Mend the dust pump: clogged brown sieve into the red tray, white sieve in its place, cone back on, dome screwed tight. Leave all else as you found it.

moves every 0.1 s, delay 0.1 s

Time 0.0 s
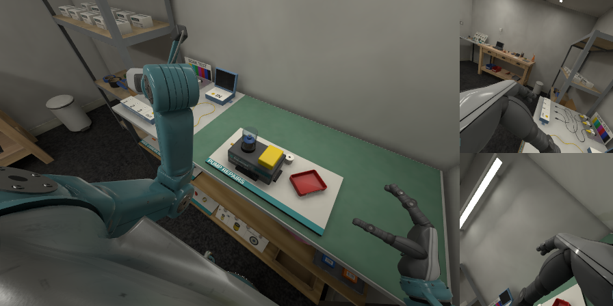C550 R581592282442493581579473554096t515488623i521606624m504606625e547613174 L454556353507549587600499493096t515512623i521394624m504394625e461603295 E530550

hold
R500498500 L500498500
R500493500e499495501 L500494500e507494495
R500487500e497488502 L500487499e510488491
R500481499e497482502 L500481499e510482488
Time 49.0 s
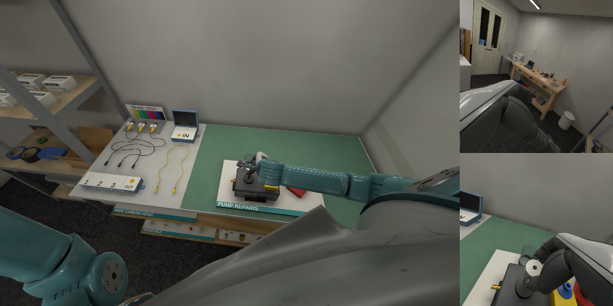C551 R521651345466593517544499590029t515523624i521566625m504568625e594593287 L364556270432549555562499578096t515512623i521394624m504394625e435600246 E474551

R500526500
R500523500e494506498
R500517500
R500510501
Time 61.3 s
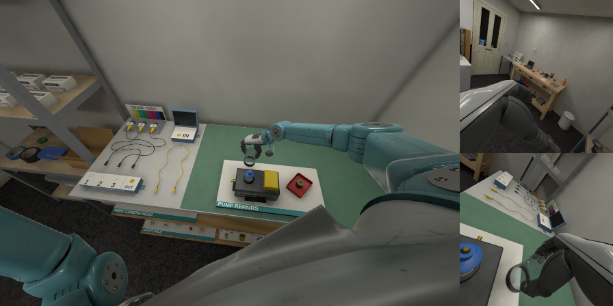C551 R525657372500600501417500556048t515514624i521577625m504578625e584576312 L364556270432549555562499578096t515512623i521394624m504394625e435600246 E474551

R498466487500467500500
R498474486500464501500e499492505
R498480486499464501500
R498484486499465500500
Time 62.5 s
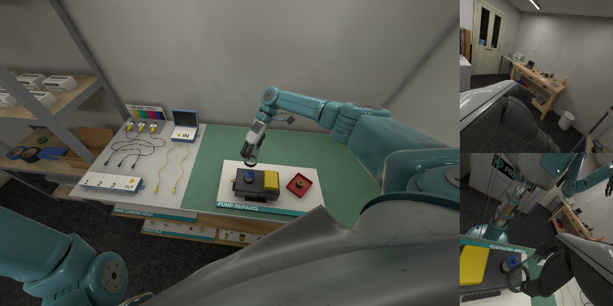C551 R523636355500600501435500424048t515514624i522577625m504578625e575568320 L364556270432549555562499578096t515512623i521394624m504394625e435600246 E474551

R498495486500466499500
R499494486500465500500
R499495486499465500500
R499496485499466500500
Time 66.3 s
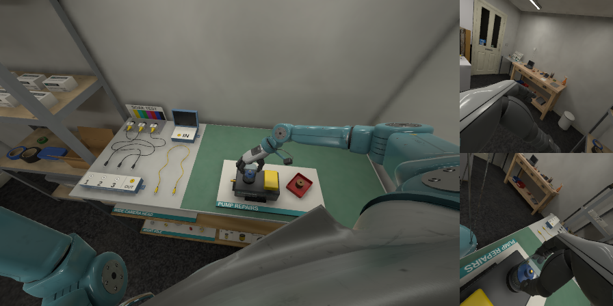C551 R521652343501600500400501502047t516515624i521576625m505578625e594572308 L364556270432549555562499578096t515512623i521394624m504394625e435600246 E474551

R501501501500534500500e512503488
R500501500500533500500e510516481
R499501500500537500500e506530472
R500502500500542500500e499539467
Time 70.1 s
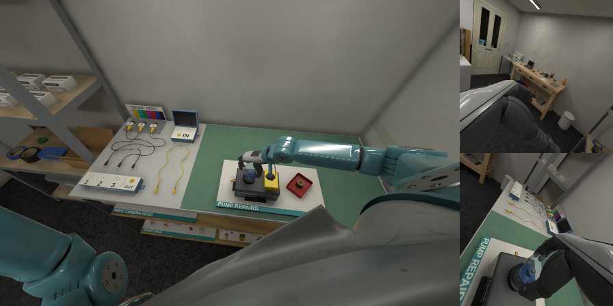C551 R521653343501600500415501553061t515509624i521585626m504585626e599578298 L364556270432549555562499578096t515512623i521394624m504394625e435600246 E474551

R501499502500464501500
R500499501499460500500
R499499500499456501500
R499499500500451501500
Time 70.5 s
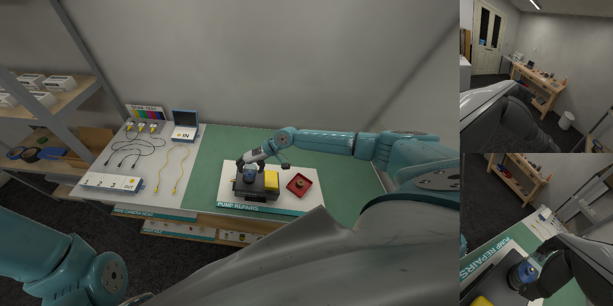C551 R522653344501600500400501503061t515509624i521585626m504585626e595575305 L364556270432549555562499578096t515512623i521394624m504394625e435600246 E474551

R499499500500446501500
R500499501500442500500
R500500501500441500500e445499524
R500500501500441499500
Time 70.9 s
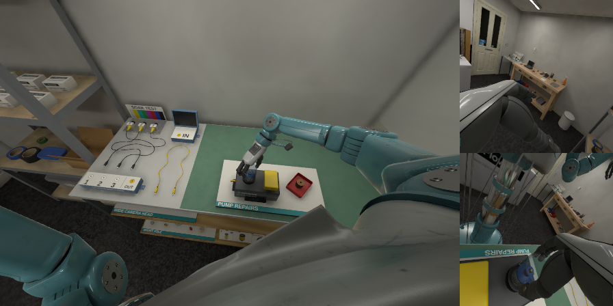C551 R521653344499600500425499434061t515509624i521585626m504585626e579579312 L364556270432549555562499578096t515512623i521394624m504394625e435600246 E474551

R500500501501442499500m500499500e447491517
R500500501501446499500t500505500i500496500m500495500
R501500501501453499500
R501500501500468499500t500505500i500496500m500495500
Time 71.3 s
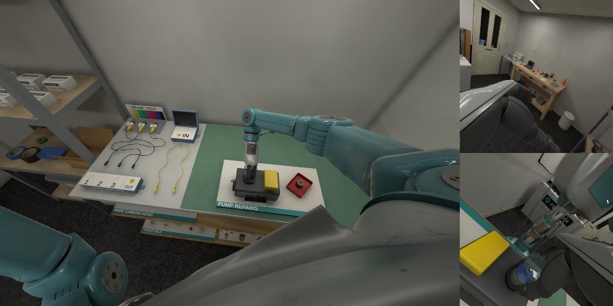C551 R521653344499600500495500400060t515509624i521585626m504584626e558576319 L364556270432549555562499578096t515512623i521394624m504394625e435600246 E474551

Rt500504500i500495500m500495500
R500500500501506499500t500499500i500495500m500494500
R500501500501524499500t500499500i500500499m500499500
R500501500501540500500t501516498i500491499m500495498
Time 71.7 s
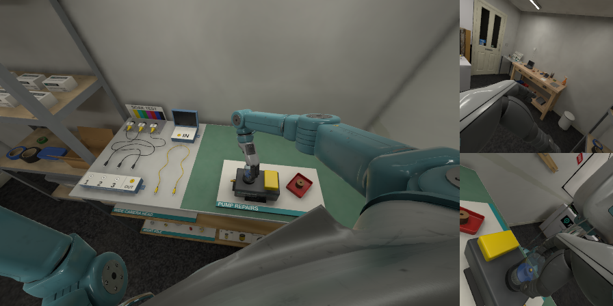C551 R522652344500600500520500402052t515513624i521580626m504579626e554576320 L364556270432549555562499578096t515512623i521394624m504394625e435600246 E474551

R500501500500552500500t502532493i499482497m500491497e541503493
R500501500500557500500t503540489i499475495m500486496
R500501499500558501500t503538489
R500500499500559501500t503539488i499473493m500484496
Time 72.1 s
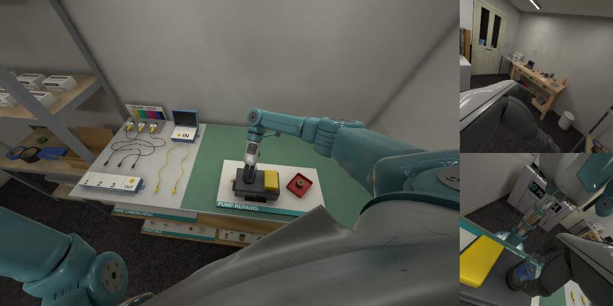C551 R521653344501600500455501411048t515516624i521579625m504578625e568577317 L364556270432549555562499578096t515512623i521394624m504394625e435600246 E474551

R499501499500559500500e553495478
R499501500500555500500
R500501500500549501500
R500501500500544501500
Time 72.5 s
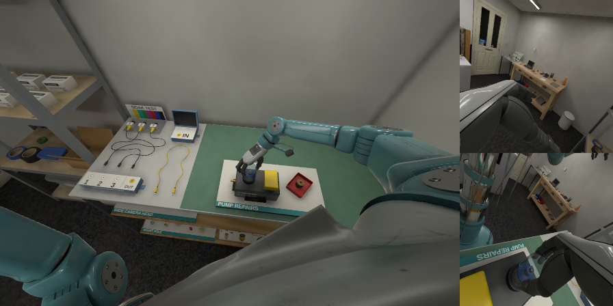C551 R521653344501600500404501472047t515515624i521578625m503578625e589576309 L364555270432549555562499578096t515512623i521394624m504394625e435600246 E474551

R500501500500540500500
R499501499500537500500e514501486
R498501499500536501500e510515479
R497501499500539501500e505531470
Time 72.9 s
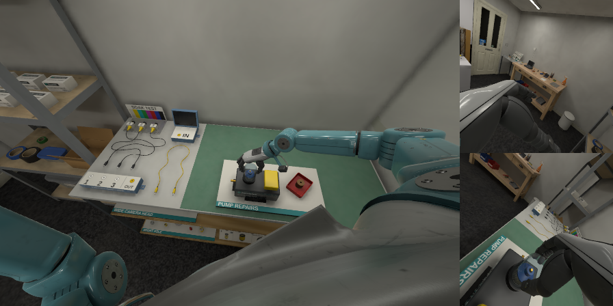C551 R521653344501600500405501530047t515515624i521578625m503578625e598573303 L364556270432549555562499578096t515512623i521394624m504394625e435600246 E474551

R498501500500544500500e497543463
R499501501500549500500
R499501501500555500500
R499501501500558500500
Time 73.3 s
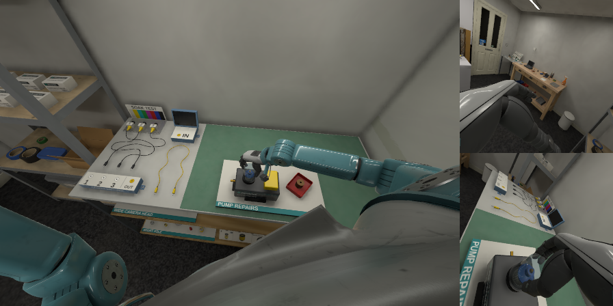C551 R521653344500600500438500578047t513515624i521577625m503578625e597588290 L364555270432549555562499578096t515512623i521394624m504394625e435600246 E474551

R500501501500560500500t507540488i499475494
R500501501500560499500
R500501501500560499500
R499501501500557499500t503527494i499483497m501491498e436519497
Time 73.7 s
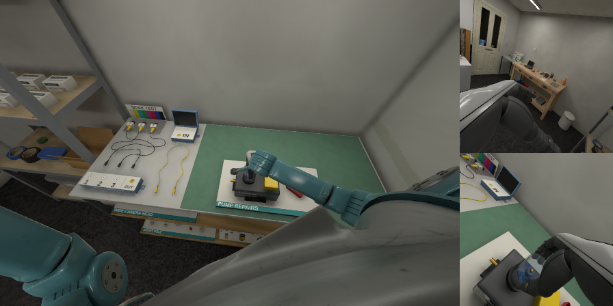C551 R521653344499600500516500599047t514515624i522577625m503577625e579605279 L364555270432549555562499578096t515512623i521394624m504394625e435600246 E474551

R499500500500550499500t500507500i500496500m500498500
R499500500500538499500t499500500i500501500m500501500
R499501500499521499500t500499500i500502500m500502500
Rt501499500i500502500m500502500
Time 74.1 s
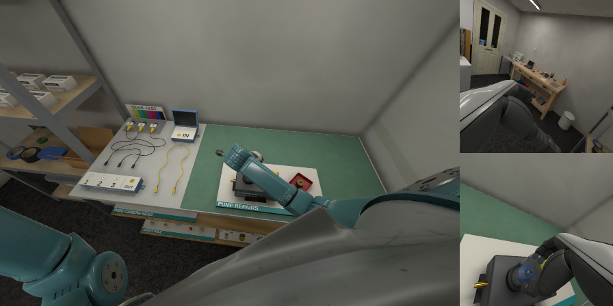C551 R521653345499600501576500565050t513513625i522578625m503578626e557611279 L364555270432549555562499578096t515512623i521394624m504394625e435600246 E474551

R499500499t501499500i500502500m500502500
R499500499500500500500t501493500i500507500m500506500
Rt501494500i500507500m500507500
Rt501496500i499505500m501505500
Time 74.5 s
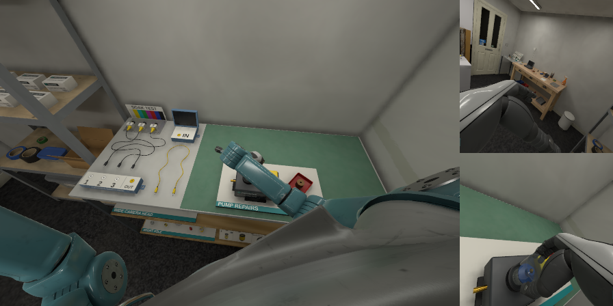C551 R521653345500600500580500560056t514511625i522582625m503581625e554611279 L364555270432549555562499578096t515512623i521394624m504394625e435600246 E474551

Rt501500500i499500500m501501500
R500501500500489500500t501502500m501499500
R500501500500474500500
R500500500500459500500e547494498
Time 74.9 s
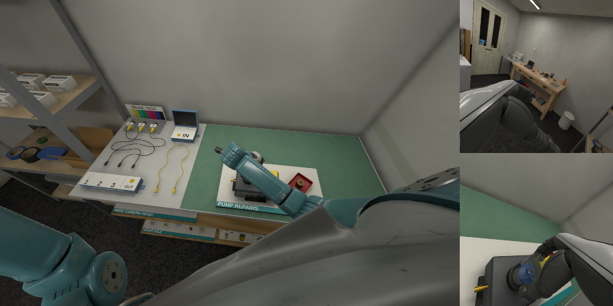C551 R521653345500600500577500564063t515507625i521586625m504586625e556611279 L364555270432549555562499578096t515512623i521394624m504394625e435600246 E474551

R500500500500448500500
R500500499499443500500
R500500498499441500500e563469513
R500499499500441501500
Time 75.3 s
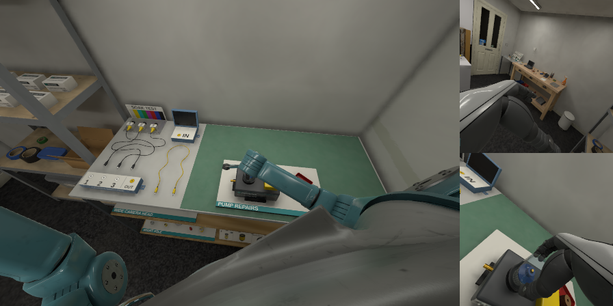C551 R521653344501600500519500598062t515508625i521585625m504585625e577606279 L364556270432549555562499578096t515512623i521394624m504394625e435600246 E474551

R500500499500441501500
R500500499499444501500
R501500500499448501500
R501499501499453501500e511458535
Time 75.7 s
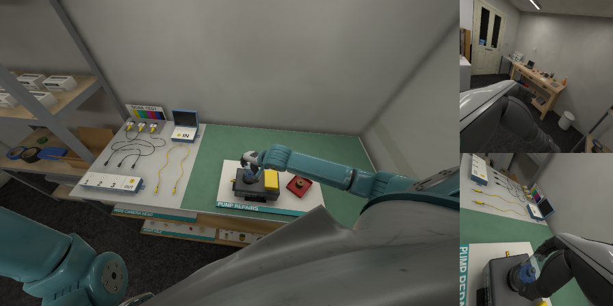C551 R520653343501600500440501580062t515508625i521585625m504585625e596590289 L364556270432549555562499578096t515512623i521394624m504394625e435600246 E474551

R502499502500458501500
R503498503500461501500
R502499502500461500500
R500499501500458500500
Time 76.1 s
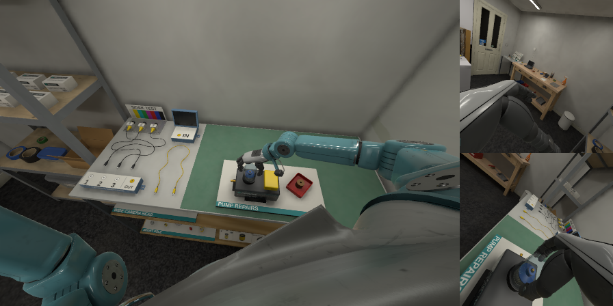C551 R521653343501600500405501531062t515508625i521585625m504585625e598577300 L364556270432549555562499578096t515512623i521394624m504394625e435600246 E474551

R499499500499455501500
R499499500499450501500
R500499500500445501500
R500500500500442500500
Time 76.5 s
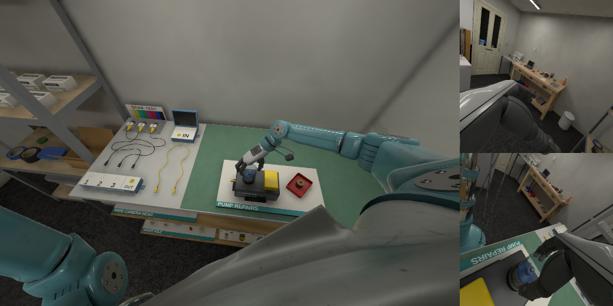C551 R521653344500600500405500468062t515508625i521585625m504585625e588579307 L364556270432549555562499578096t515512623i521394624m504394625e435600246 E474551

R500500501500441500500
R500500501500441499500e444493522
R500500501501441499500i500499500m500499500
R501499502501446499500t500504500i500495500m500495500
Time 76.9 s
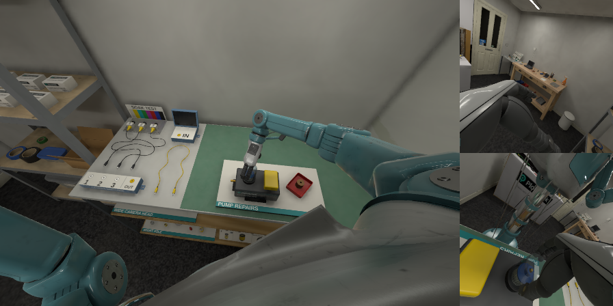C551 R521653344499600499459499409062t515508625i521585625m504585625e567579316 L364556270432549555562499578096t515512623i521394624m504394625e435600246 E474551

R501500501501454499500
R501500501501470499500t500504500i500495500m500495500
Rt500504500i500495500m500495500
R500501500500508499500t500504500i501500500m500495500
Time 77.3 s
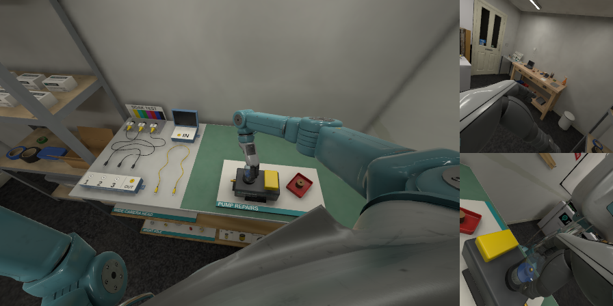C551 R522653344499600500522500402054t515512625i521581626m504581626e554577319 L364555270432549555562499578096t515512623i521394624m504394625e435600246 E474551

R500501500500526499500t500499500m500499500e512500499
R500501500500541500500t501510499i500493499m500497499
R500501500500551500500t502525495i499483497m500492497
R500501499500555500500t503538489i499475494m500486496
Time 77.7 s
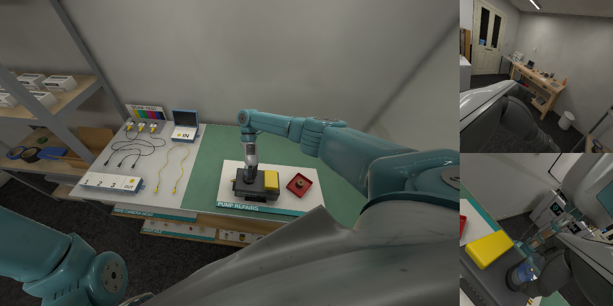C551 R521653344500600500492500400052t515513625i522580625m504579626e558578319 L364556270432549555562499578096t515512623i521394624m504394625e435600246 E474551

R500500499500556500500t503538489i499475494e554503483
R500500499500557500500t504539488i499473493m500485496
R500500499500557501500i499473494
R500500499500555501500
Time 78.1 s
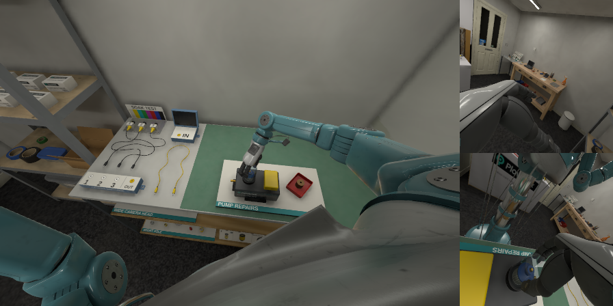C551 R521653344501600500423501436047t514515624i522578625m504578625e579579312 L364555270432549555562499578096t515512623i521394624m504394625e435600246 E474551

R500501499500553500500m501485497
R500501500500549500500e530487486
R499501499501543500500e522492487
R499501498501539500500e515506481
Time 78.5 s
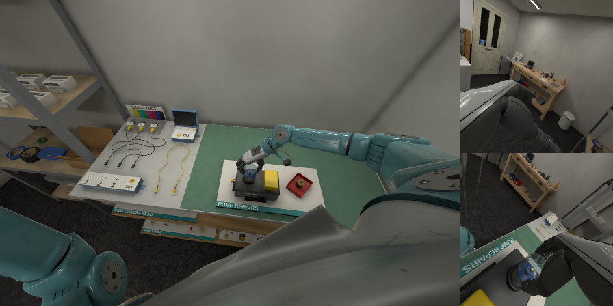C551 R521653344501600499400501506047t515516624i522578625m504577625e595576304 L364555270432549555562499578096t515512623i521394624m504394625e435600246 E474551

R498501498500540501500e509521473
R498501499500542501500
R498501499500544500500
R498501500500549499500
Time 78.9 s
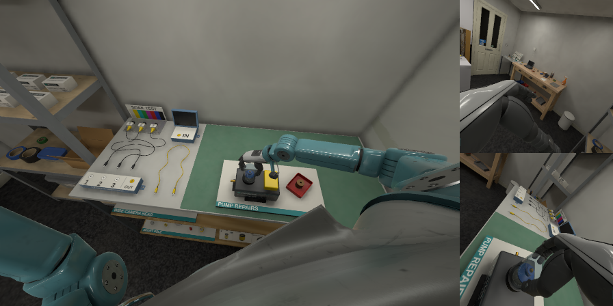C551 R521653344500600500419500559047t514515624i522578625m504577625e599582295 L364556270432549555562499578096t515512623i521394624m504394625e435600246 E474551

R499501500500554500500
R499501500501557500500
R499501501500557499500
R499501501500557499500
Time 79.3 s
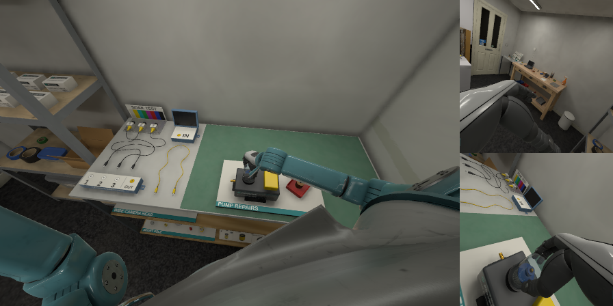C551 R521653344499600500480500598047t513515624i522577625m504577625e589599283 L364556270432549555562499578096t515512623i521394624m504394625e435600246 E474551

R499501501500556499500t507540488
R499500500500549499500
R499500500500541499500
R499500500500532500500e463503505
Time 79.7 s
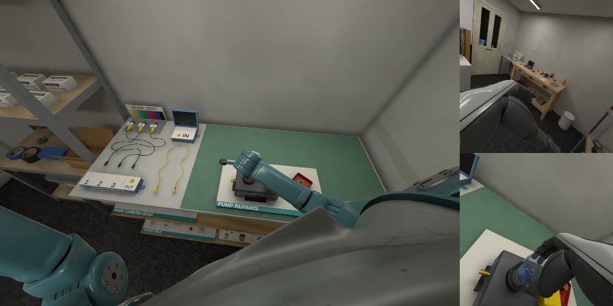C551 R521654345500600500553500585047t512515624i522577625m504577625e565610277 L364556270432549555562499578096t515512623i521394624m504394625e435600246 E474551

R499500500499525500500
R499500500499514499500t511540488
R499500499499506499500t515540488
Rt518540488
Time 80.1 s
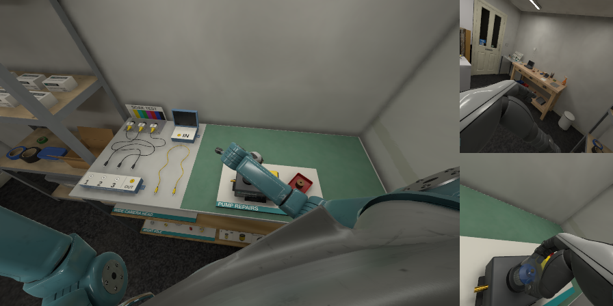C551 R521654345500600500579500562047t506515624i524576625m505578626e554611279 L364556270432549555562499578096t515512623i521394624m504394625e435600246 E474551

hold
Rt520540487i496476493m499484495
Rt511521497i497488498m499491498
Rt499500500i500499500m500499500
Rt500499500i501501500m500501500
Rt500499500i501501500m500501500
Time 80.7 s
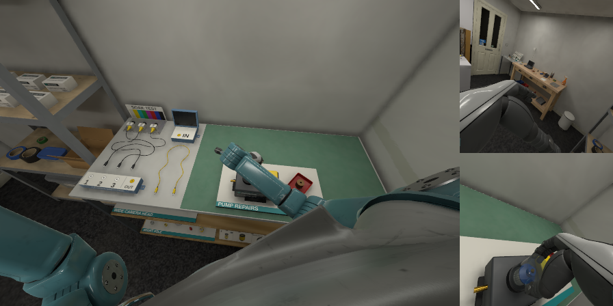C551 R521654345500600500579499562048t506515624i523577626m506579626e554611279 L364556270432549555562499578096t515512623i521394624m504394625e435600246 E474551

Rt501499500i500502500m500502500
Rt501498500i500502500m500502500
Rt504492500i498508500m499508500
Rt506494500i498508499m499507499
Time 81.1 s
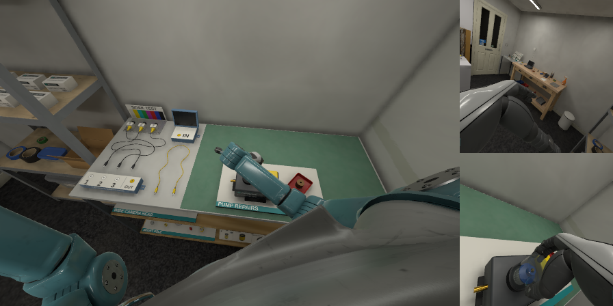C551 R521654345500600500580500561053t506513624i524580626m506582626e553611279 L364556270432549555562499578096t515512623i521394624m504394625e435600246 E474551

Rt507497501i497505500m499504500
Rt506501501i498499500m499499500
R500493500t504495500i499504500m499504500
R500481500t502491500i500508500m500507500
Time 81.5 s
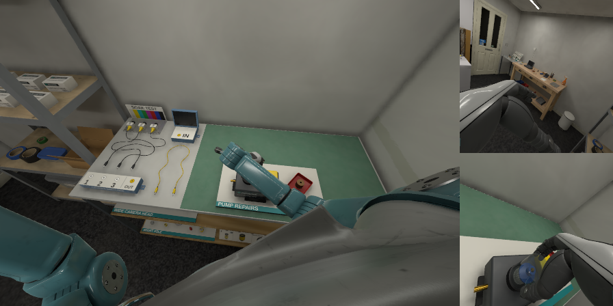C551 R521654345500600500580500560064t513508624i522586625m505587626e553611279 L364556270432549555562499578096t515512623i521394624m504394625e435600246 E474551

R507469497502499502500t501492500
R518464489504498504500i500505500
R531471480507496507500
R543484473510494509500e562499461
